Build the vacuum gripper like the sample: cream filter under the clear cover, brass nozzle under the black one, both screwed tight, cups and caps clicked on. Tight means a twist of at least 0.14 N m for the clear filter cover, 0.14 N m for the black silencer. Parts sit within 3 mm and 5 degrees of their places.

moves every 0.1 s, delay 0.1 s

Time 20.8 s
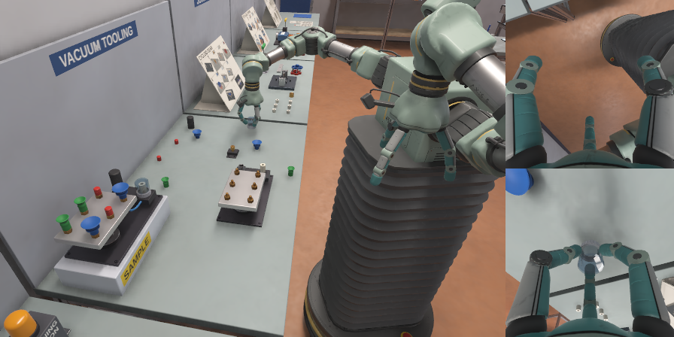C535 R503655565500600500452500588031t500478646i522512646m480512646e565577593 L575584380500600500491500600142t500582647i571459647m429459647e609558327

R509483430500483500500e474485475
R509484430500483500500
R509484430500484500500
R509484430499484500500
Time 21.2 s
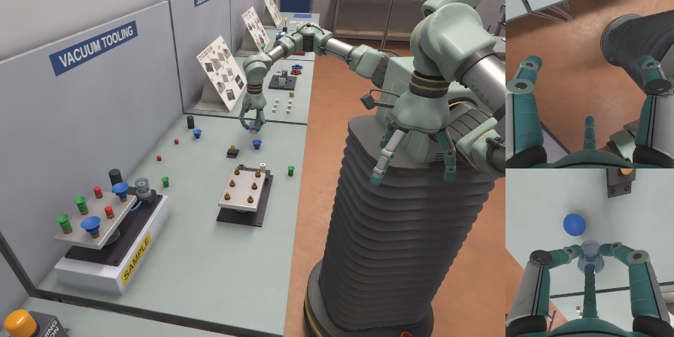C535 R505650543500600501436499577031t500478646i522512646m480512646e558572586 L575584380500600500491500600142t500582647i571459647m429459647e609558327

R510485430499484499500
R510485429499484499500
R509485429500484500500
R509485431500483500500
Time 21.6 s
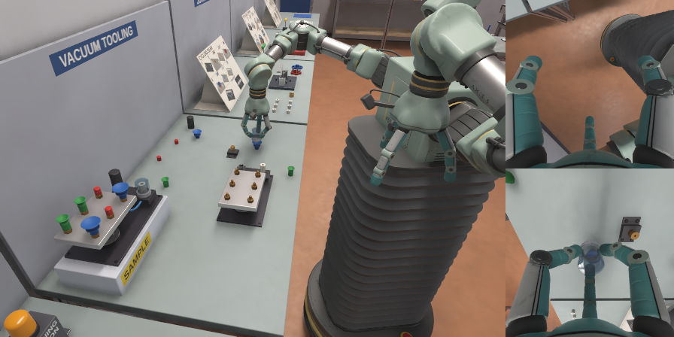C535 R508644516500600500422500562031t500478646i522512646m480512646e546567570 L575584379500600500491500600142t500582647i571459647m429459647e609558327

R508485434500483500500
R508487440499483500500
R507489447499484500500
R507492456499484500500
